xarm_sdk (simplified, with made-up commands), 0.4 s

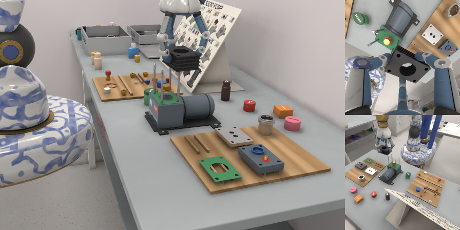R 428 -43 203, 1 0 -100, 11 -99 0, 61, tips 0 -36 146, 34 20 146, -35 20 146. Base. Camera 167 -825 406, 28 87 -40, 96 -29 3
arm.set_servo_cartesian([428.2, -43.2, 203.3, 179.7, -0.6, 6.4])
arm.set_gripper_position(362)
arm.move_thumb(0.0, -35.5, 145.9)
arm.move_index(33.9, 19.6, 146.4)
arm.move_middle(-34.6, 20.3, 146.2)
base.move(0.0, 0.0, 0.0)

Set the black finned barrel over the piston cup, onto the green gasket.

arm.set_servo_cartesian([400.1, -13.2, 209.9, 180.2, -0.3, 2.1])
arm.set_gripper_position(273)
arm.move_thumb(0.0, -24.8, 142.7)
arm.move_index(14.8, 12.2, 141.2)
arm.move_middle(-15.8, 12.7, 141.1)
base.move(-0.1, -0.2, 0.0)
